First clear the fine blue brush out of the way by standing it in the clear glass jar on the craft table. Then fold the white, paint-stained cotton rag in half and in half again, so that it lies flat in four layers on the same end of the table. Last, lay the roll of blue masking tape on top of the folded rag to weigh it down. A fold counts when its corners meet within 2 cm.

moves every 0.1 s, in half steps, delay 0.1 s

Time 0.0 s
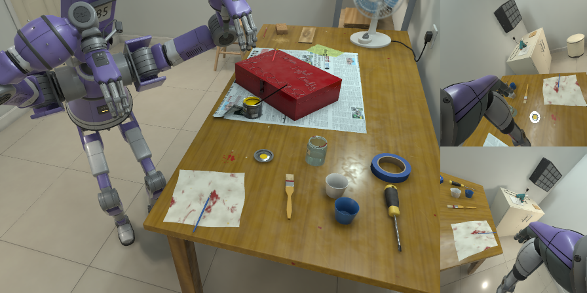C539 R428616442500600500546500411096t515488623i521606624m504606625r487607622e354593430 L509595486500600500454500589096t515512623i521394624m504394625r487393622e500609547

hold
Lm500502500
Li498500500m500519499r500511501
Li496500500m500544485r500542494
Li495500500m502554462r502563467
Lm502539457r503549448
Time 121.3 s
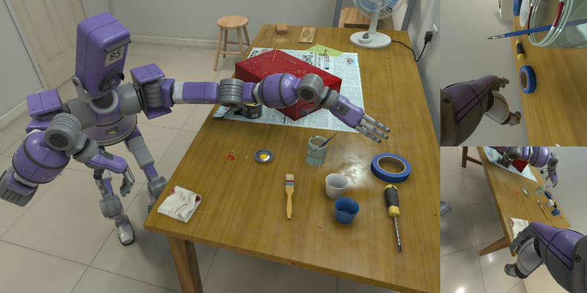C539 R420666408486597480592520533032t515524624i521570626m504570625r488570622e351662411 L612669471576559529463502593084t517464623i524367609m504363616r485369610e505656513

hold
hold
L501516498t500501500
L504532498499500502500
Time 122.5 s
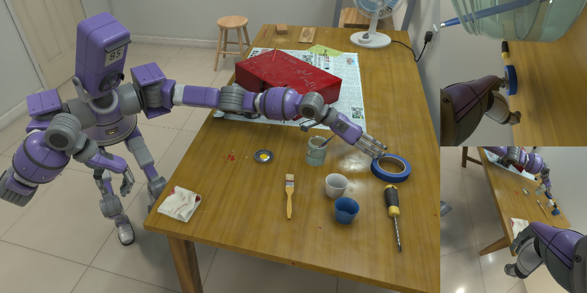C539 R420666408486597480592520533032t515524624i521570626m504570625r488570622e351662411 L614684470575560527464503593083t517463623i523367608m504363616r485369610e505662512

Lt500501500i503495495
Li505495495
Li506495495
L495500504502498504500i507495495
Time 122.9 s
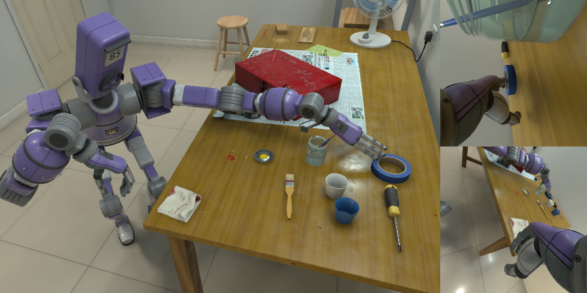C539 R420666409486597480592520533032t515524624i521570626m504570625r488570622e351662411 L614685470575560527464503593086t517464623i525364606m504363616r485369610e505662512

L490498507504494508500i506495495
L485494514509492512500t500499500i504497496
L480490517511490516500i502500500
L476488522511488518500i501500500
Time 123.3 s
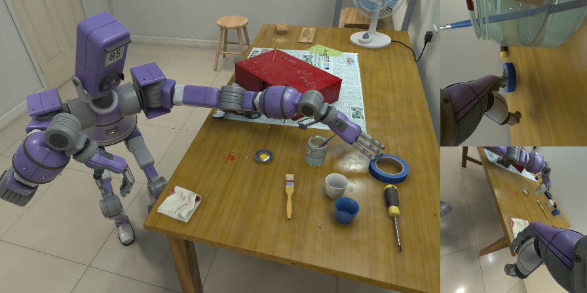C539 R420666408486597480592520533032t515524624i521570626m504570625r488570622e351662411 L611683472569564533459496591087t517464623i528360601m504363616r485369610e505661512

L472488524510486520500t499500500
L469490524509482522500t500501500
L466490525509478522500i502500500
L465490524504476521500i502500499
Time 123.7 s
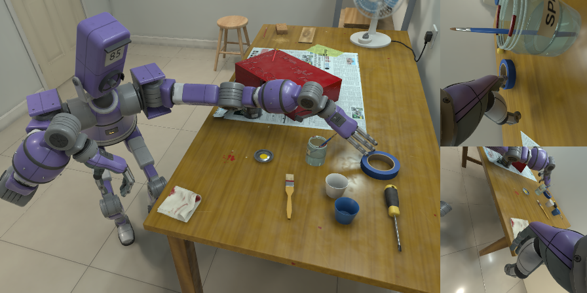C539 R420666408486597480592520533032t515524624i521570626m504570625r488570622e351662411 L604681478554571545449484585089t517464623i528359600m504363616r485369610e504657511

L463492522503474520500t501500500
L467494520501474518500i502499499
L471496516501476516500
L480490510500484510500t501500500
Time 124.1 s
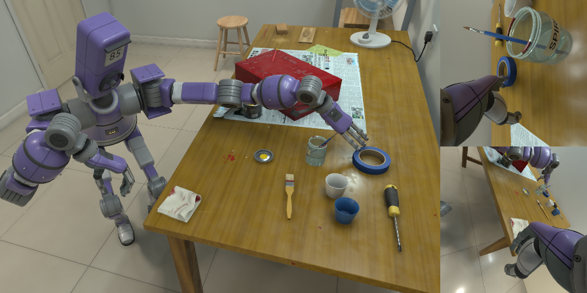C539 R420666408486597480592520533032t515524624i521570626m504570625r488570622e351662411 L597680482536577553438477575089t518465624i529358599m504363616r485369610e504653510

L488482506
L493470502
L492464504500500500500
L493472502t501501501
